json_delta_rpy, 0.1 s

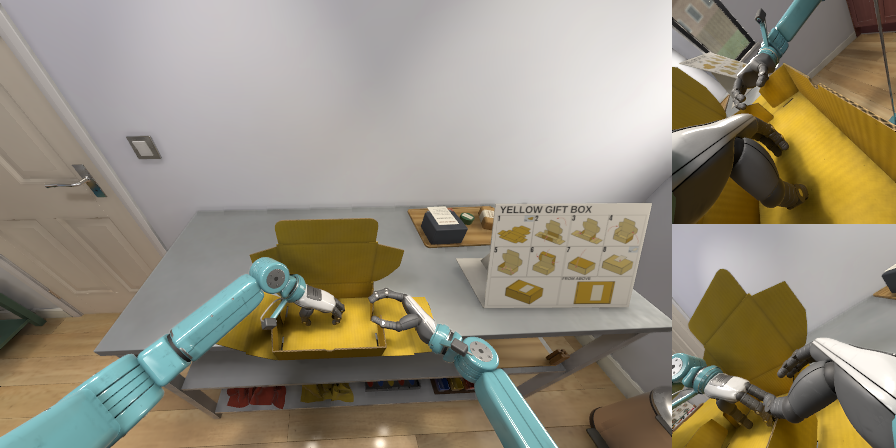R 412 -117 84, 8 99 -13, 99 -7 8, 39, tips 21 27 123, 21 74 125, 6 87 125. L 431 19 17, 1 0 -100, -6 100 0, 56, tips 16 -11 124, 21 -82 125, 4 -82 125. Base. Camera 126 -4 603, 77 -4 -63, -5 -100 0

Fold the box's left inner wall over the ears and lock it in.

{"right": {"position": {"x": 1.1, "y": 1.6, "z": -1.1}, "rotation": {"roll": 0.0, "pitch": -0.9, "yaw": 0.0}, "grip": 0.46, "thumb": {"thumb_x": -0.6, "thumb_y": -4.1, "thumb_z": 0.5}, "index": {"index_x": 0.0, "index_y": 2.2, "index_z": 0.2}, "middle": {"middle_x": 0.4, "middle_y": -1.1, "middle_z": 0.0}}}
